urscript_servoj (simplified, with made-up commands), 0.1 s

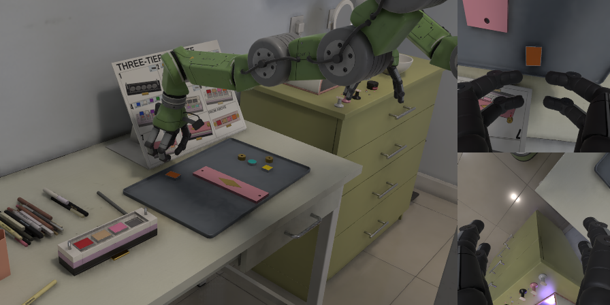R joints 10 -36 89 55 127 140 63, 436 -259 203, 0 0 -100, 60 80 0, 126, tips 18 -74 147, 18 74 147, -18 74 147, -18 -74 147. L joints 9 29 32 19 24 -87 -50, 644 296 64, 11 5 -99, -39 92 0, 26, tips 18 21 131, 18 -21 131, -18 -20 131, -18 21 130. Torso joints 763. Base. Camera -418 964 695, 69 -57 -44, -61 -79 6
right: servoj([0.1763, -0.6208, 1.5513, 0.9687, 2.2081, 2.4374, 1.1035])
right: rq_move(0)
right: set_thumb([0.018, -0.074, 0.147])
right: set_index([0.018, 0.074, 0.147])
right: set_middle([-0.018, 0.074, 0.147])
right: set_ring([-0.018, -0.074, 0.147])
left: servoj([0.1587, 0.5071, 0.5538, 0.3396, 0.4112, -1.5218, -0.8809])
left: rq_move(202)
left: set_thumb([0.018, 0.021, 0.131])
left: set_index([0.018, -0.021, 0.131])
left: set_middle([-0.018, -0.020, 0.131])
left: set_ring([-0.018, 0.021, 0.130])
set_torso([0.763])
set_base([0.000, 0.000, 0.0000])

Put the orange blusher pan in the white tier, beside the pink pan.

right: servoj([0.1760, -0.6198, 1.5510, 0.9678, 2.2080, 2.4375, 1.1037])
left: servoj([0.1581, 0.5397, 0.4958, 0.3291, 0.3941, -1.4765, -0.9006])
left: rq_move(195)
left: set_thumb([0.018, 0.023, 0.131])
left: set_index([0.018, -0.023, 0.131])
left: set_middle([-0.018, -0.023, 0.131])
left: set_ring([-0.018, 0.022, 0.130])
set_base([0.000, 0.000, 0.0002])
